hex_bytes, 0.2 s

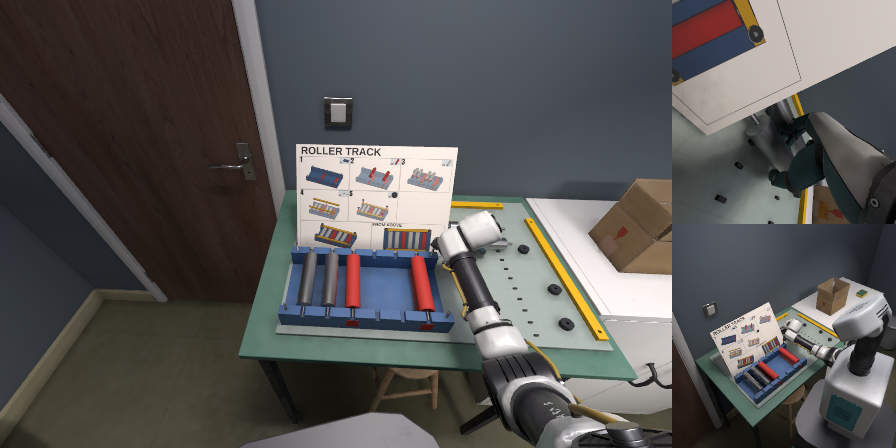R 413 619 543, 53 85 3, 4 -6 100, 45, tips 15 17 125, 24 77 126, 6 77 125, -10 41 66, -22 39 60. Base. Camera 653, 0 71 71, 100 0 0

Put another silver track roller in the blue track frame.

800800800800800800C707FF87A800800785800800787800800800800800800800800800800
